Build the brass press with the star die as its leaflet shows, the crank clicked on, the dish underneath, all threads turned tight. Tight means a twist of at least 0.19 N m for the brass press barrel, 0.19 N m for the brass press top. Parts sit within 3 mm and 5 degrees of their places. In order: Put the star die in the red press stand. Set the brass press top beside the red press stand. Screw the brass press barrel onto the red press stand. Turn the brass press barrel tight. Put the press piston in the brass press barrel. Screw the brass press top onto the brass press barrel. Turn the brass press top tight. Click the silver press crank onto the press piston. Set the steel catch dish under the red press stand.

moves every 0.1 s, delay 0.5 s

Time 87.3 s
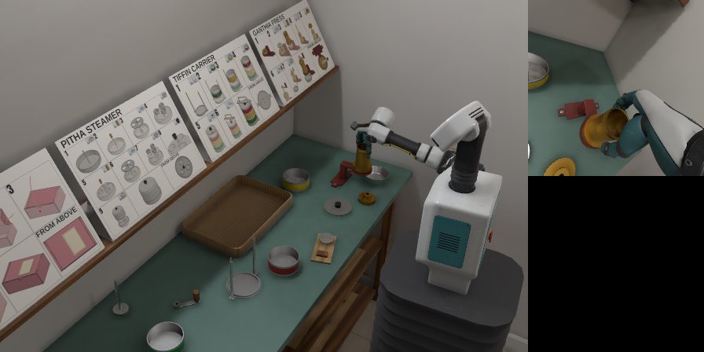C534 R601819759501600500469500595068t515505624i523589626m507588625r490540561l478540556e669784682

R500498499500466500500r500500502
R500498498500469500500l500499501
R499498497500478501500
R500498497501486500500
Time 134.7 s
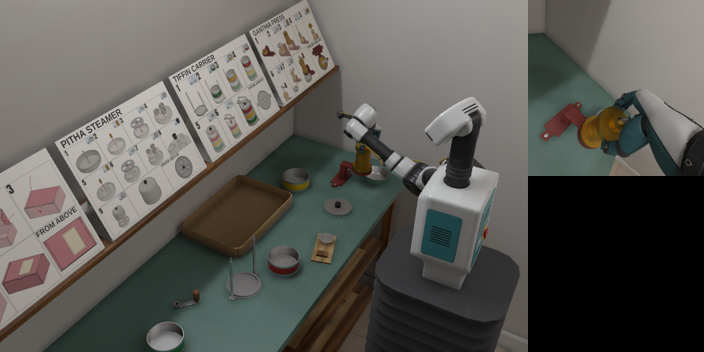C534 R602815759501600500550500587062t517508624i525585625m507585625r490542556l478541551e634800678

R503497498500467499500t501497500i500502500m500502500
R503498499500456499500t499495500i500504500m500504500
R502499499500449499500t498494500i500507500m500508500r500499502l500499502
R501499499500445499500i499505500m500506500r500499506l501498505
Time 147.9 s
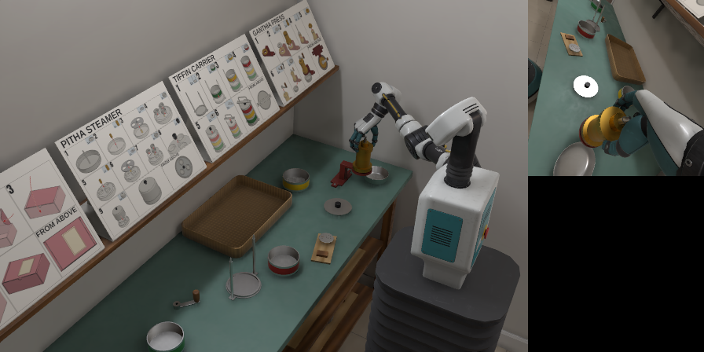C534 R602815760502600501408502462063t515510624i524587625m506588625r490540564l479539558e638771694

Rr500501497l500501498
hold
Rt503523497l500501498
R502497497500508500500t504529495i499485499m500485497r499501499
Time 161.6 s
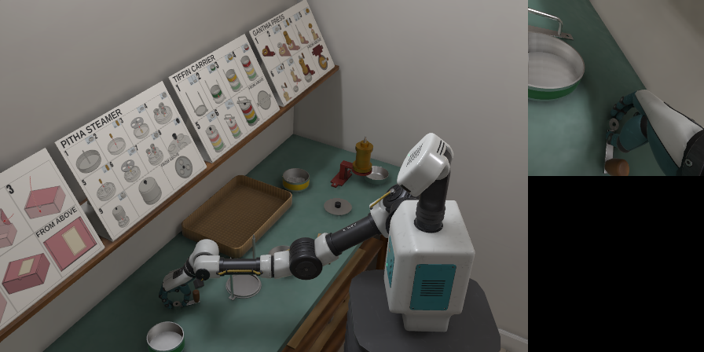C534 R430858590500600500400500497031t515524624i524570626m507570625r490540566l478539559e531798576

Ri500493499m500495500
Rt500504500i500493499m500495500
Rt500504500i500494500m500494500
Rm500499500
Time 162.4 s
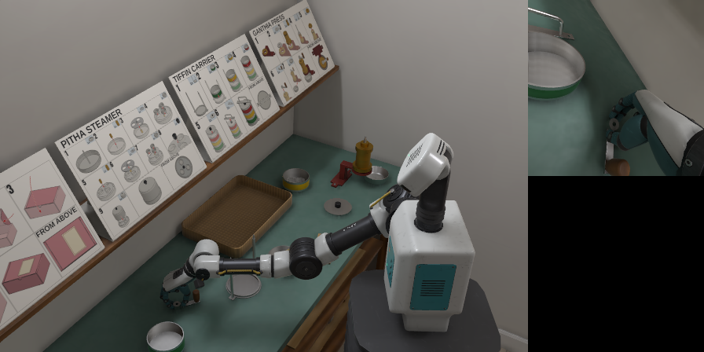C534 R430859590500600500400500496020t515528624i524562625m507565626r490540566l478539559e531798577

R501496499t501516495i499491497m500490496r500500497
R501489499r500500497l501500498
R501482500r500500497l500500498
R504477502500498500500t501518495r500500497l500500498
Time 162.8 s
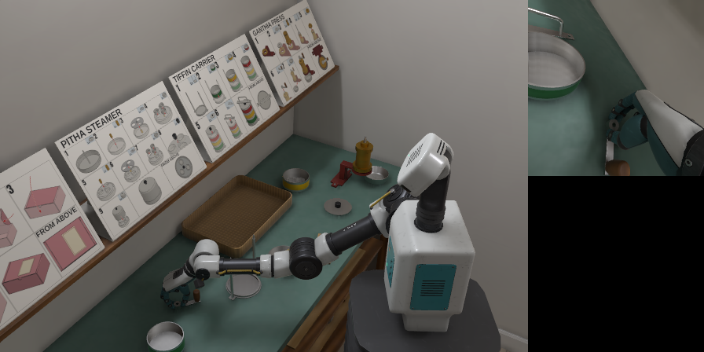C534 R430859590500600500400500496017t515530624i524560625m506563626r490540566l479539559e531798577

R510475505500496500500t502519493l500500498
R519473512500491500500t502522493i498491497m499489496r500501497l500501498
R526472518500487500500t502524491i498490496m499488495l500501498
R530470521500485500500l500501498
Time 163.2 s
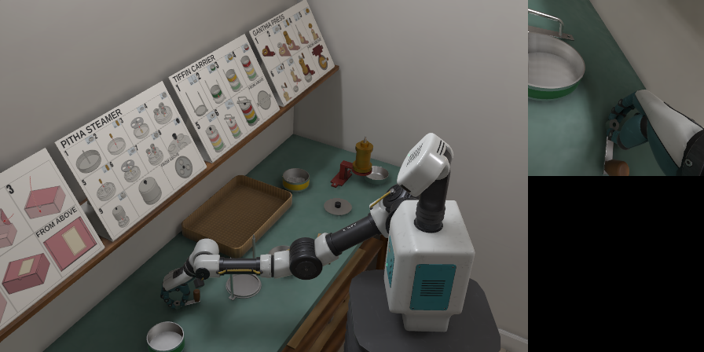C534 R430857590500600500400500496015t515531624i524559625m506562625r490540562l479540556e531799577

R532470522500484500500r499501498
R533469522500483499500
R533469522500484499500
R531471521500485499500r500502499l500501499
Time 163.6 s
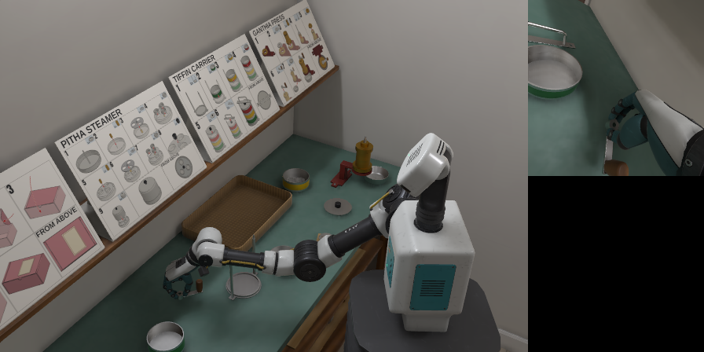C534 R434848593500600500401500489015t515531624i524559625m506562625r490540559l479540553e535803579

R528474518500486499500
R520479514499489500500
R514486509499493500500
R508493504500496499500
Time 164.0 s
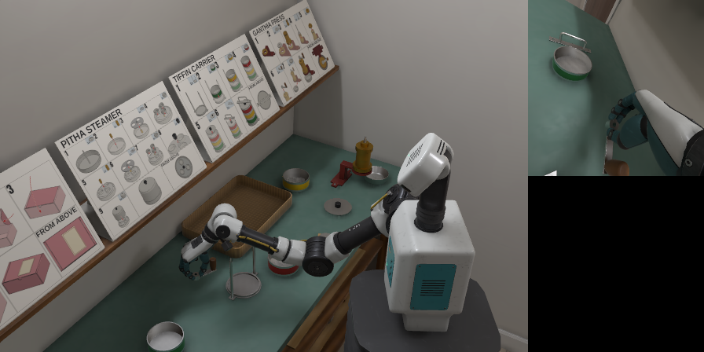C534 R447835602499600500406500467014t515531624i524559625m506562625r490542556l478541551e543809592

hold
hold
hold
hold
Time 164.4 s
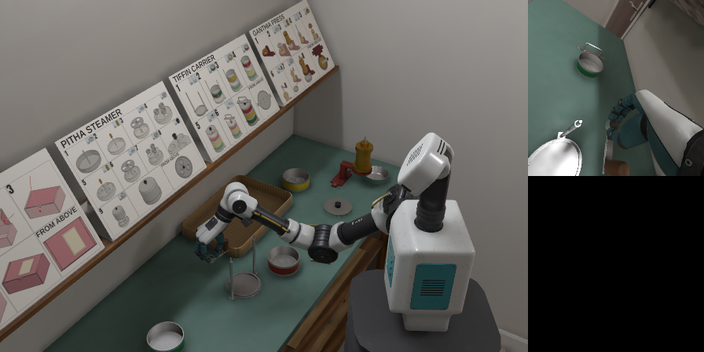C534 R459825610499600500414499449014t515531624i524559625m506562625r490543555l478542550e548808605

B499498499
B496492495
B492484490
B488476486
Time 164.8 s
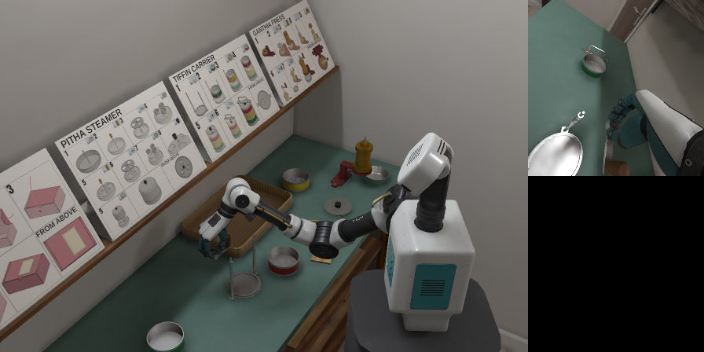C534 R460824611500600500416500446014t515531624i524559625m506562625r490543555l478542550e549808608

B484470482
B482466479
B481464478
B482464478
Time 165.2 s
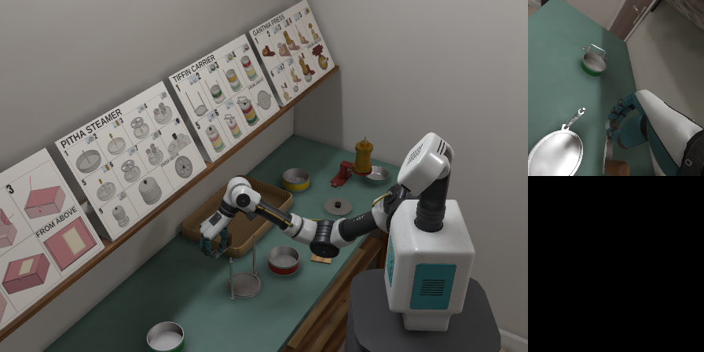C534 R462824614500600500416500446014t515531624i524559625m506562625r490543555l478542550e550808609

R499497496 B483467480
B485472483
B488478486
B492485490
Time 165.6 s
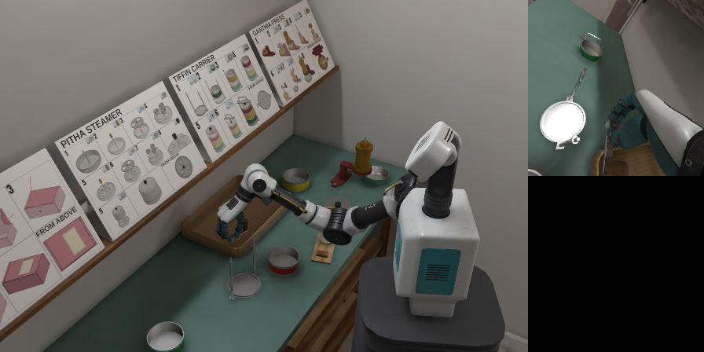C534 R476824636500600500413500451014t515531624i524559625m506562625r490543555l478542550e562808624

B497493496
B498495497
B497489494
B494480489
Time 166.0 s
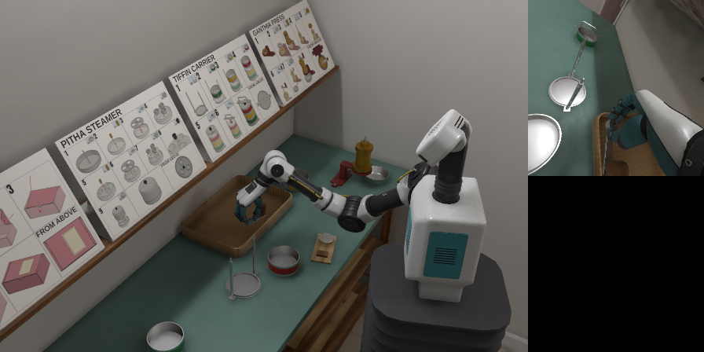C534 R490824656500600500410500456014t515531624i524559625m506562625r490543555l478542550e575807640

B490472485
B488465481
B487462479
B486461478
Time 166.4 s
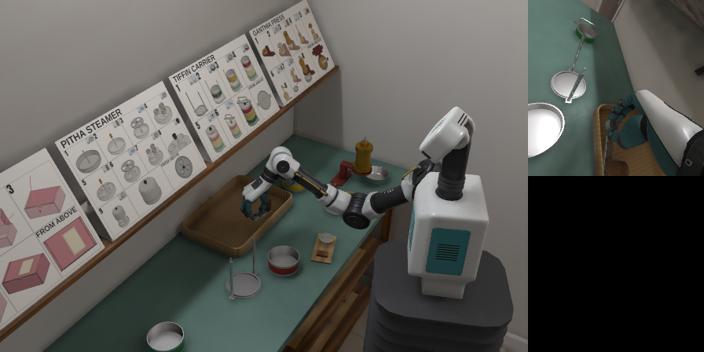C534 R493824660500600500409500458014t515531624i524559625m506562625r490543555l478542550e580808644

B487463479
B488465481
B490471484
B492478488
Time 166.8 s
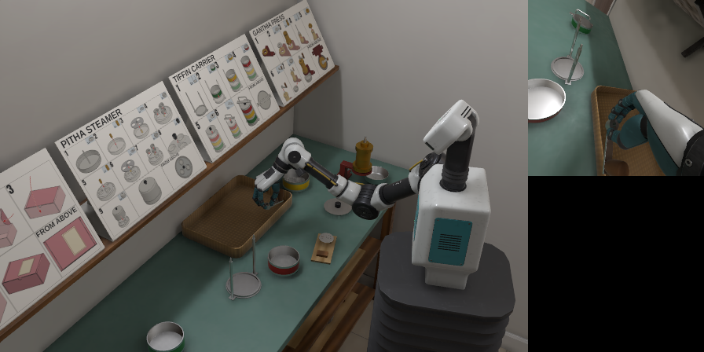C534 R506824679500600500407500463014t515531624i524559625m506562625r490543555l478542550e590808657

B495486492
B498494496
B499494496
B498486492
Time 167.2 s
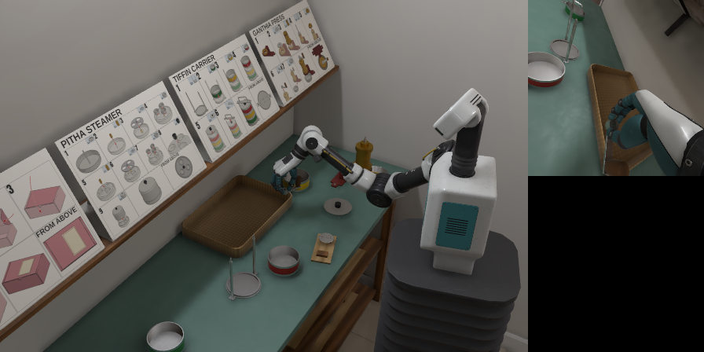C534 R521824701500600500405500468014t515531624i524559625m506562625r490543555l478542550e605808673

B496475487
B494467482
B492461479
B492458477
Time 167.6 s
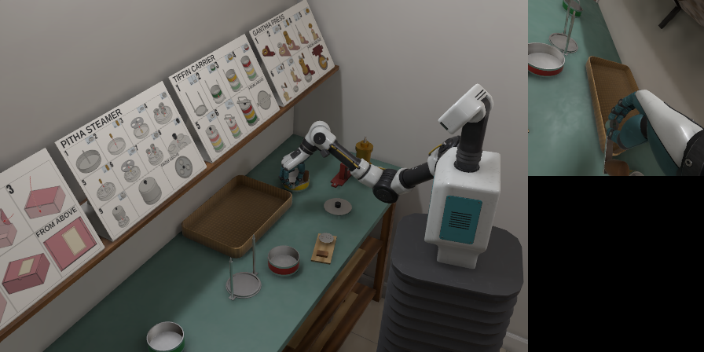C534 R527824707500600500405500470014t515531624i524559625m506562625r490543555l478542550e611808679

B492459477
B492462478
B493467481
B495473485
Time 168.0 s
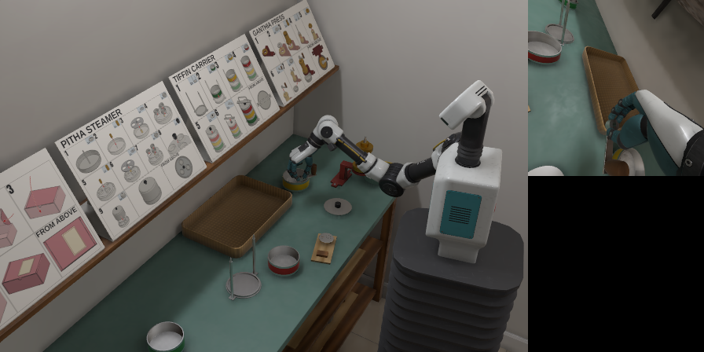C534 R538824722500600500403500475014t515531624i524559625m506562625r490543555l478542550e620807690

B497483490
B498493496
hold
hold
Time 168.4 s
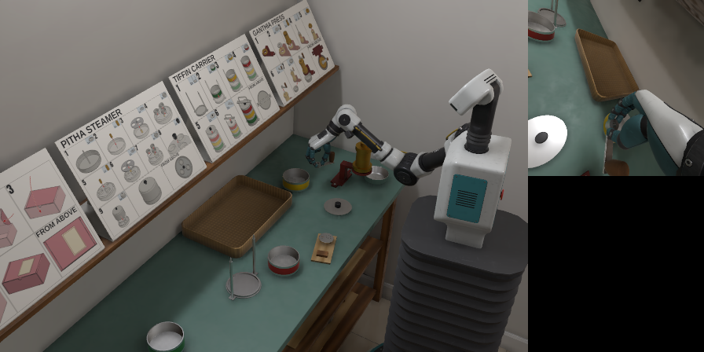C534 R556824745500600500402500481014t515531624i524559625m506562625r490543555l478542550e635808706

hold
hold
hold
hold
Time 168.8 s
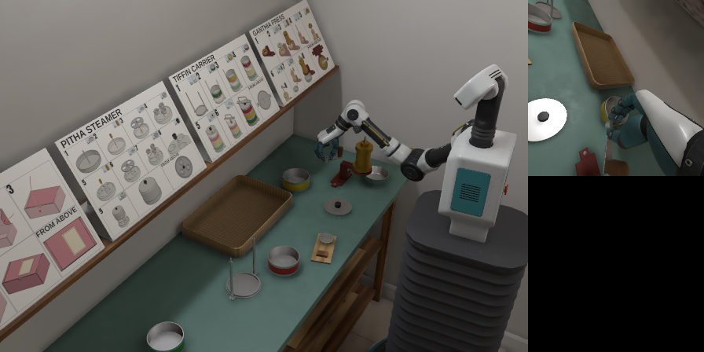C534 R563824752500600500401500484014t515531624i524559625m506562625r490543555l478542550e643808713

hold
hold
hold
R507491501500497500500
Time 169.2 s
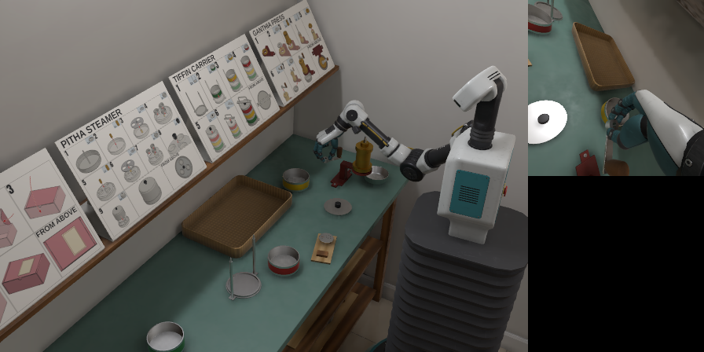C534 R563824751500600500401500483014t515531624i524559625m506562625r490543555l478542550e643807713

R515483505500494500500
R524475508500490500500
R530469509500487500500
R534465511500486500500
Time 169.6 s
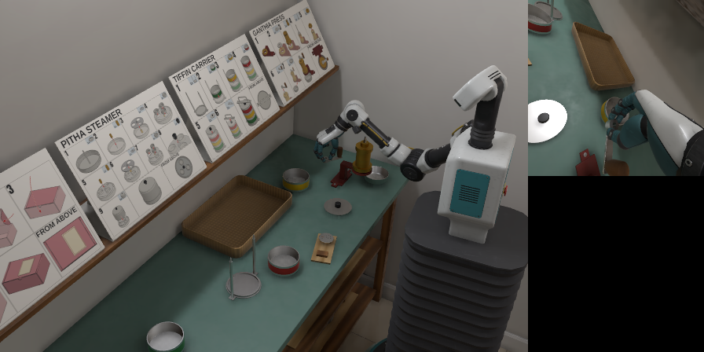C534 R563824752500600500401500484014t515531624i524559625m506562625r490543555l478542550e643808713

R534464511500486500500
R535463511500485500500
R536464510500484499500t501523491i497489496
R539474505500485499500
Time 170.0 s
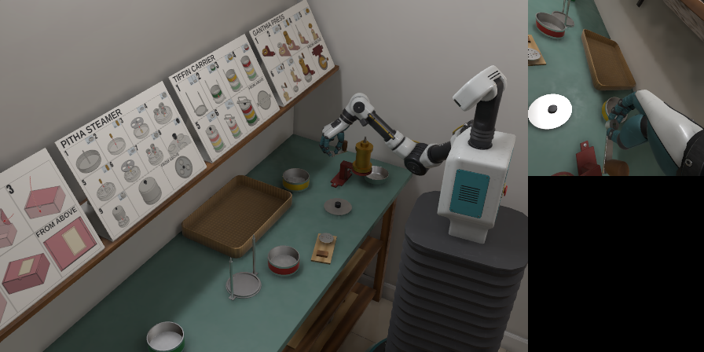C534 R570816754500600500404500472014t515531624i524559625m506562625r490543555l478542550e648805719

R539485499499487500500
R531492496499491500500
R521496496500494500500
R510499497
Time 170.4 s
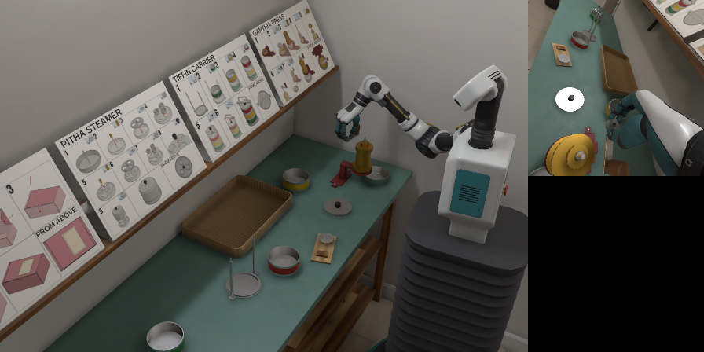C534 R585802759500600500412500452014t515531624i524559625m506562625r490543555l478542550e659794731

R503499498500499499500
hold
R500498499
R501498499500500500500
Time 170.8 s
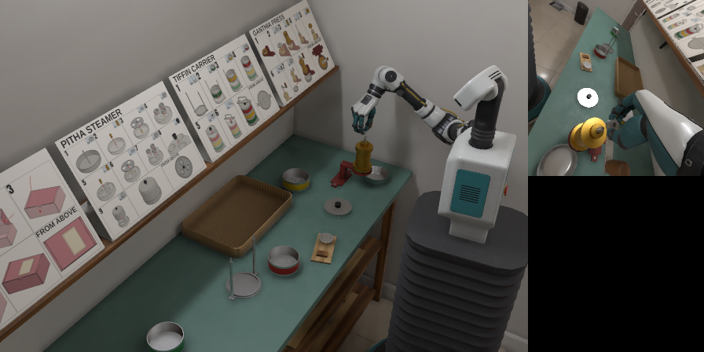C534 R600796759500600500422500438014t515531624i524559625m506562625r490543555l478542550e675784739

hold
hold
hold
hold
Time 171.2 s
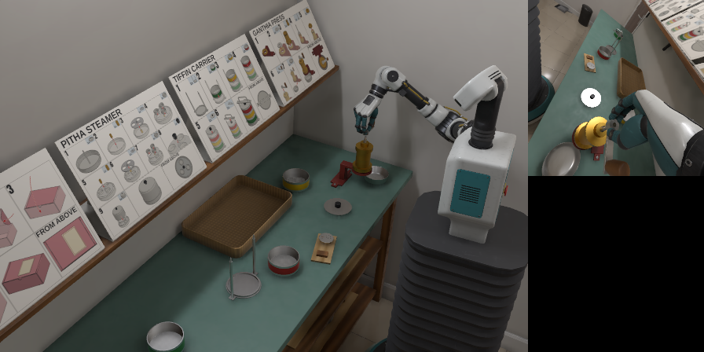C534 R601796759500600500423500437014t515531624i523559625m506562625r490543555l478542550e678783739

hold
R500498498
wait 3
R500503498
R501506498501500500500
R501506498
R501503498
R500503498
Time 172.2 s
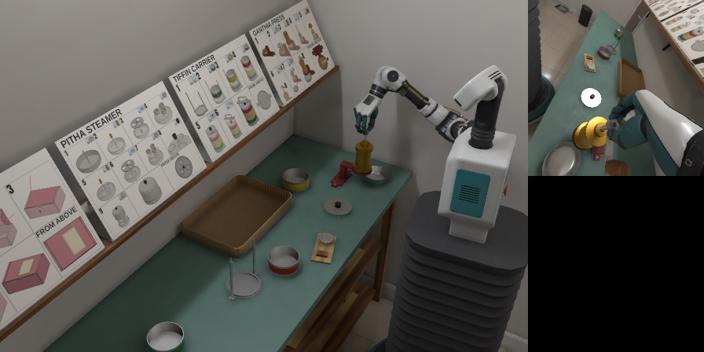C534 R602796759500600500423500436014t515531624i523559625m506562625r490543555l478542550e679782740

R500502499
hold
R500499498
hold
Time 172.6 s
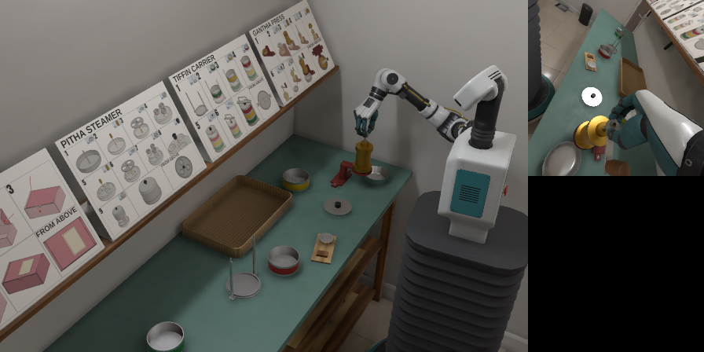C534 R602799759500600501423501436014t514531624i523559625m506562625r490543555l478542550e680783739

hold
R500503499
R500508499
R500510498
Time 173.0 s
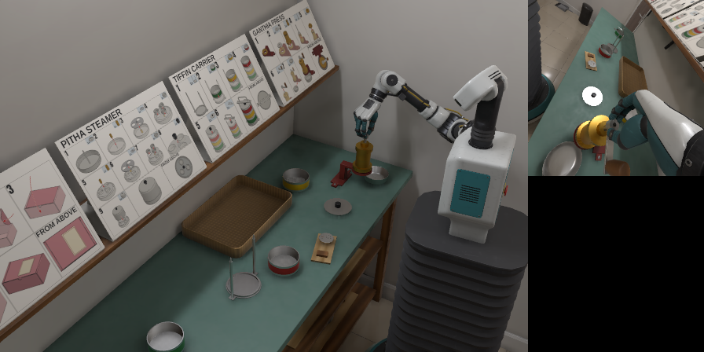C534 R602801759500600501423501436014t514531624i523559625m506562625r490543555l478542550e680784739

R500511498
R500515499t503523492
R499517500
R499517500
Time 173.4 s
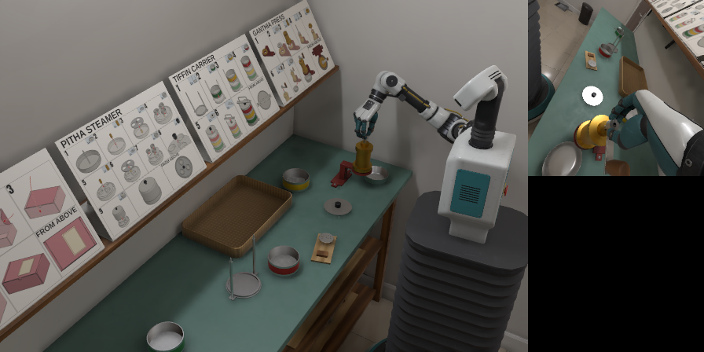C534 R602802759500600501423501437014t514531624i523559625m506562625r490543555l478542550e680784739

hold
hold
R498500501500500500500
hold
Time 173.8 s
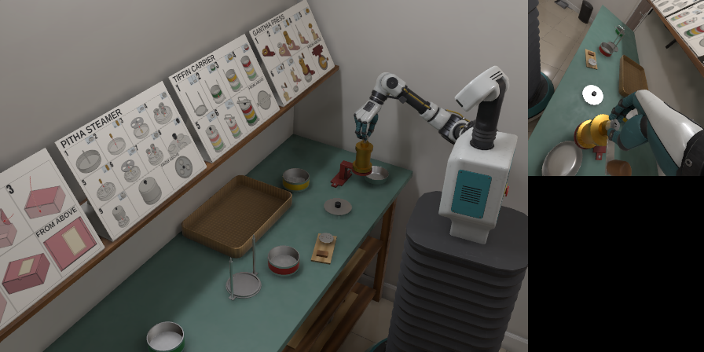C534 R602803759500600502423501437014t514531623i523559625m506562625r490543555l478542550e681785738

hold
hold
hold
R499500499
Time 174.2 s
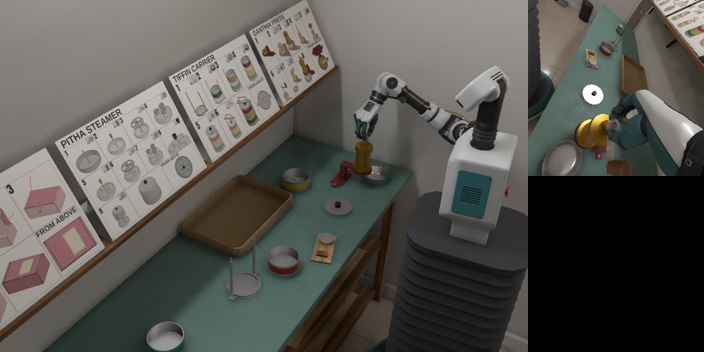C534 R602803759500600503423502437014t514531623i523559625m506562625r490543555l478542550e680785738

R499499499
R499498499
R500495499
R500492499
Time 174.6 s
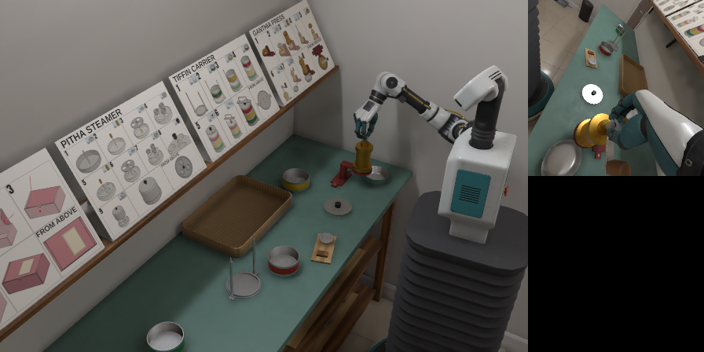C534 R602803759500600503423502437014t514531624i524559625m506562625r490543555l478542550e681784738

R500492499
R500493498
hold
hold
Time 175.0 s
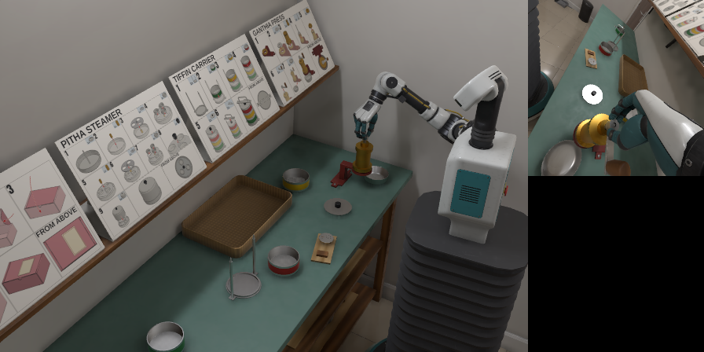C534 R601802759500600503423502437014t515531624i524559625m506562625r490543555l478542550e681784738

hold
hold
hold
R500501498t501523491
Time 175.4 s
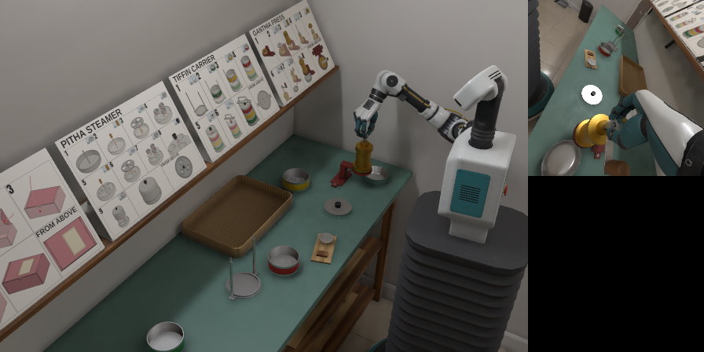C534 R601801759500600503423502437014t515531624i524559625m506562625r490543555l478542550e681784739

R500504498
R500503499
R500500499
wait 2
Rt500512497i499495499m500494498
R500498499t500499500i500499500m500499500
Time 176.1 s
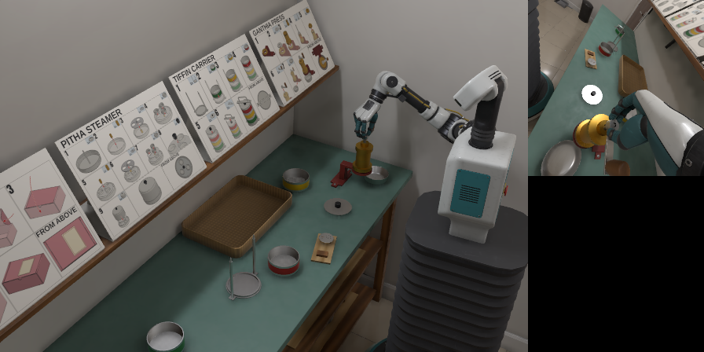C534 R601802759500600503423502437014t515531624i524559625m506562625r490543555l478542550e681784739

Rt500498500i500502500m500502500
Rt500496500i500504500m500504500
Rt500494500i500510500m500508500r500499502l500499501
Rt500493500i500511500m500507500r500496504l501498505
Rt501497500i500507500r500499505l500498504
Ri500502500r500499503l501498506
R500493498r500501505
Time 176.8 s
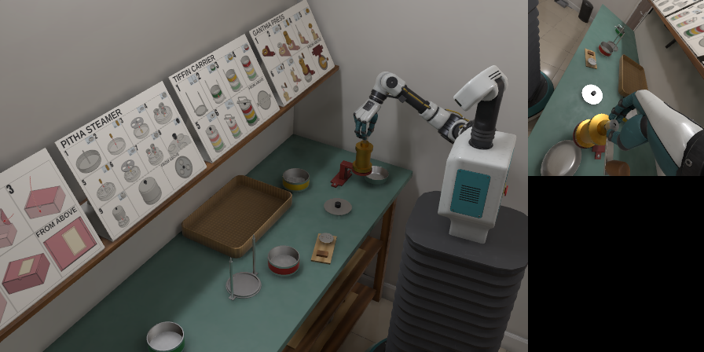C534 R601802759500600503423502437018t514529624i524560625m506563626r490543555l478542550e681784739

R500484499l501499504
R499476500
R497470502r500500502
R494473505
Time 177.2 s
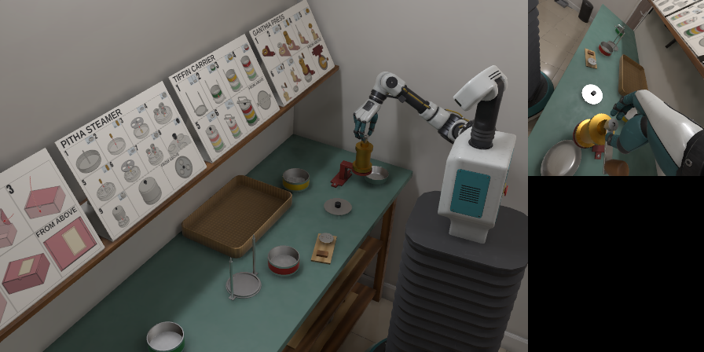C534 R601802759500600503423502437033t514522624i524571625m506570626r490541559l478540554e681784738

R492483508r500499501
R493492507r500499501
R497496504
hold
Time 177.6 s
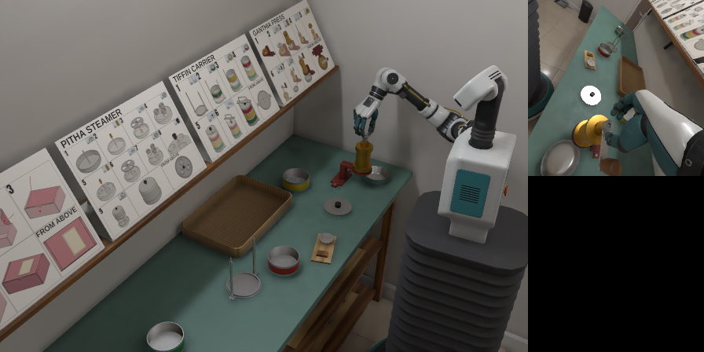C534 R601797760500600503423502437032t515523624i524570625m506571626r490541564l479539559e679783739

hold
R500498498
hold
hold
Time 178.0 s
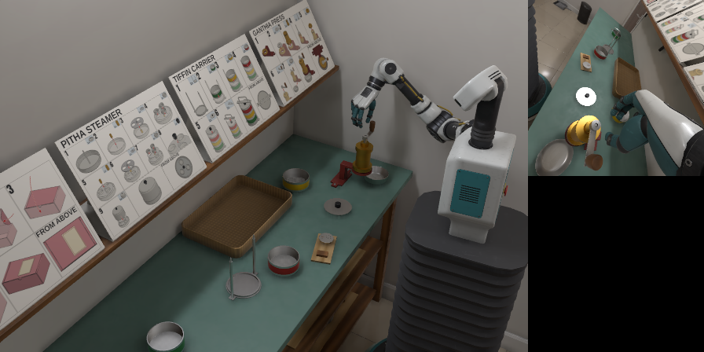C534 R598789763500600502423502437032t515523624i524570625m506571626r490541565l479539559e669782740

hold
R498497503501503501500
R495496507502507503500
R491495510503511505500
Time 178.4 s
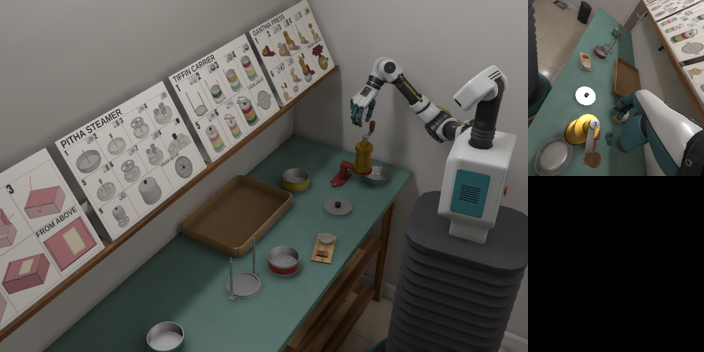C534 R598789763500600503423502437032t515523624i524570625m506571626r490540566l479539559e668782740

R489494512505514506500
R487492513505516507500
R486490514505516509500
R486489514505516510500
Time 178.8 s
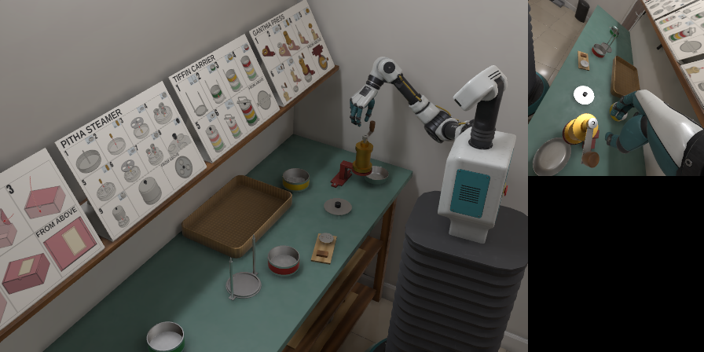C534 R597789765499600504421501439032t515523624i524570625m506571626r490540566l479539559e668782740

R486489513505516510500
R486488510504515510500
R485487507504515511500
R485487503503515512500
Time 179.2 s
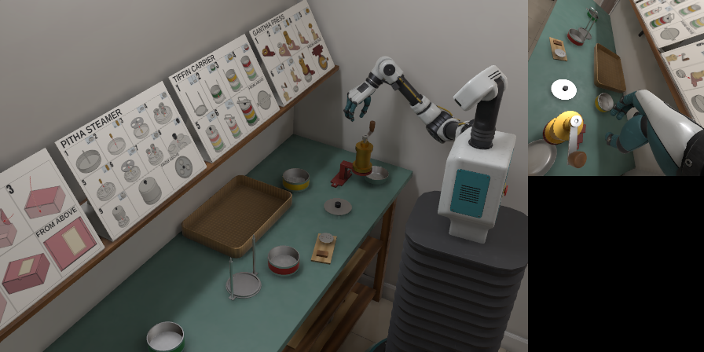C534 R592787771491599511410497457032t515523624i524570625m506571626r490540566l479539559e670782740

R486487500501515512500
R488488497499515512500
R489488495498516512500
R493490494497516510500
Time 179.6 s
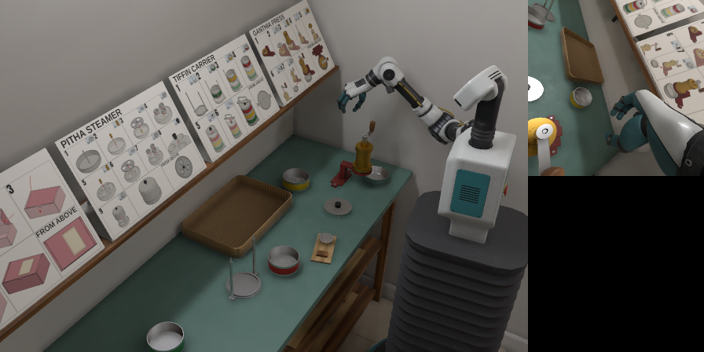C534 R585782777480596520403485479032t515523624i524570625m506571626r490540566l479539559e672784739

R497491494496516509500
R501492495495516508500
R504493497495517507500
R507493500495517507500
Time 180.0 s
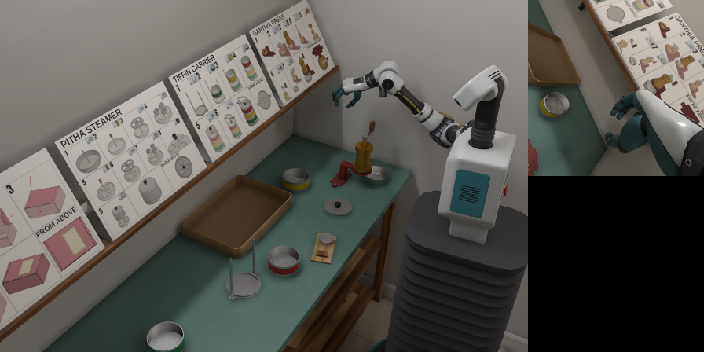C534 R579777778469591527405468501032t515523624i524570625m506571626r490540566l479539559e673787737

R509494502496517507500
R511494504496518506500
R512494505496518506500
R513494506496517507500
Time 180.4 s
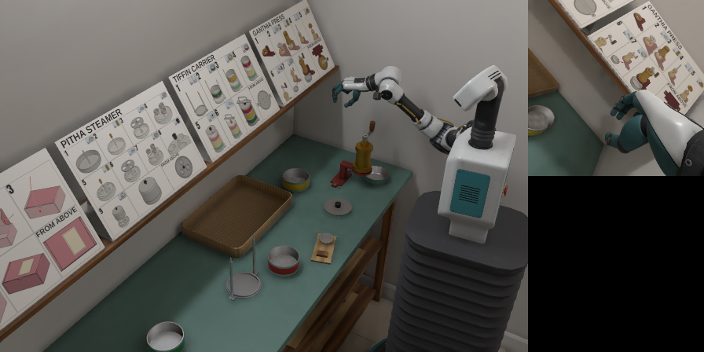C534 R578774777464589529414457526032t515523624i524570625m506571626r490540566l479539559e673792735

R514493506497517507500
R515493507498517507500
R516493507498518508500
R517493507498518509500
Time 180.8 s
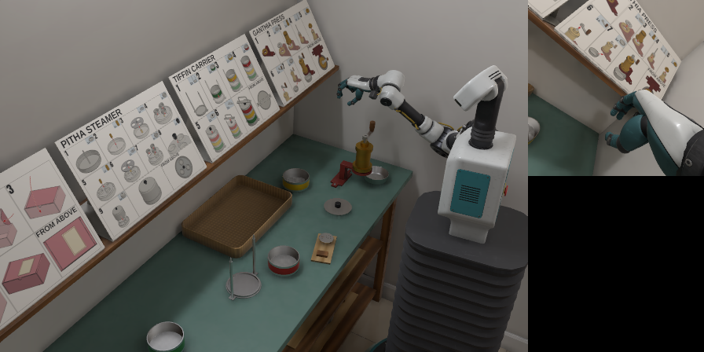C534 R582772779463587533429451550032t515523624i524570625m506571626r490540566l479539559e674795732

R517493507498517509500
R517493507499516509500
R518493506500516510500
R518494505500516510500
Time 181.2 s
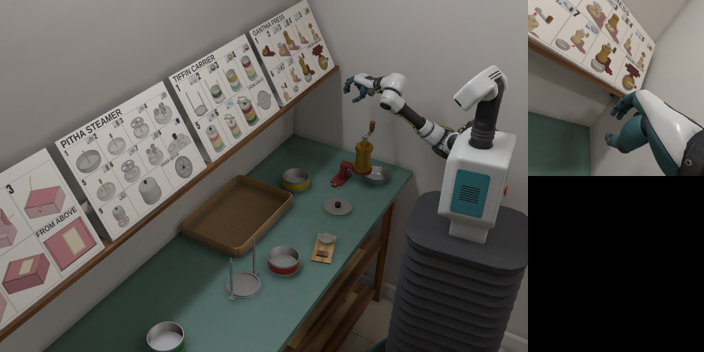C534 R588770782463584539450447568032t515523624i524570625m506571626r490540566l479539559e675797731

R518494505500516510500
R517495505501516511500
R517496504501515512500
R518497503502514512500
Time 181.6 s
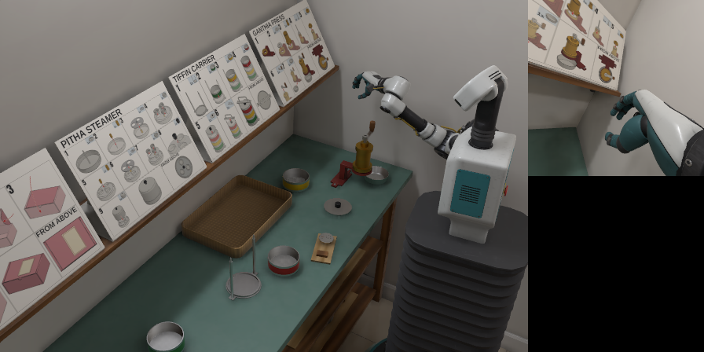C534 R596767786462580547477443579032t515523624i524570625m506571626r490540566l479539559e677798731

R518497503502514513500
R517500502502514514500
R517503502502513514500
R515507501502512514500
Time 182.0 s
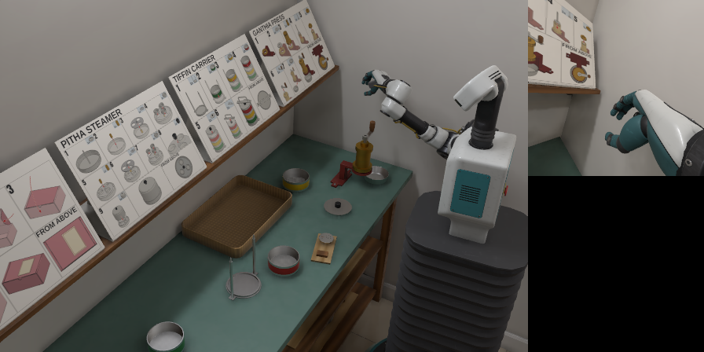C534 R604765789461573556506441580032t515523624i524570625m506571626r490540566l479539559e679799730

R514511501502511515500
R513521500500509517500
R512530499498507517500
R511541498495505516500
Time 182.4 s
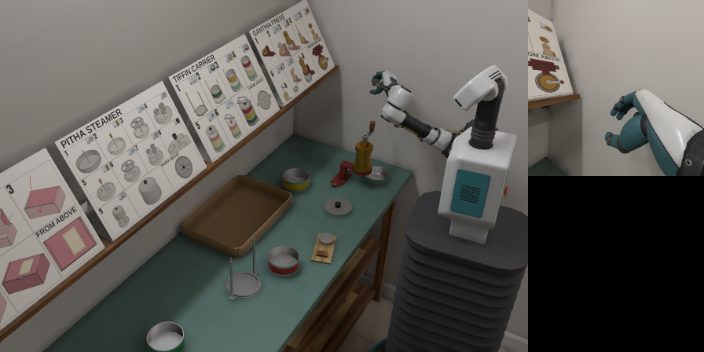C534 R612765791460563567534443575032t515523624i524570625m506571626r490540566l479539559e684799729

R509548496492504514500
R507552495490502512500
R507552494488501510500
R508552492486501508500
